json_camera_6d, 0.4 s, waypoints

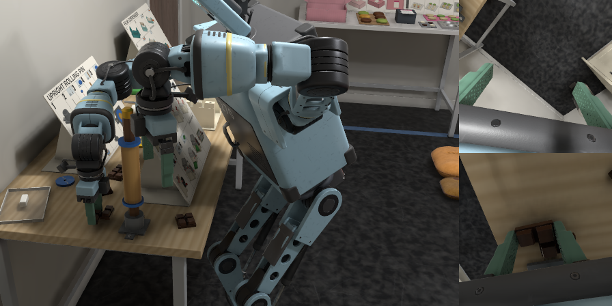R -370 169 1524, -2 89 46, 10 -46 88, 50. L -143 26 1093, -3 89 45, 42 42 -81, 110. Base. Camera 887, 3 -89 -45
{"right": {"position": [-0.370, 0.169, 1.524], "rotation": [-0.995, -0.060, 0.078, 0.097, -0.458, 0.883], "gripper": 0.050}, "left": {"position": [-0.143, 0.026, 1.093], "rotation": [0.909, -0.168, 0.381, 0.416, 0.423, -0.805], "gripper": 0.110}, "base": [0.000, 0.000, 0.000]}

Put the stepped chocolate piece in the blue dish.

{"right": {"position": [-0.390, 0.078, 1.532], "rotation": [-0.995, -0.058, 0.078, 0.096, -0.457, 0.884], "gripper": 0.042}, "left": {"position": [-0.143, 0.026, 1.093], "rotation": [0.909, -0.168, 0.381, 0.416, 0.423, -0.805], "gripper": 0.110}, "base": [0.000, 0.000, 0.000]}
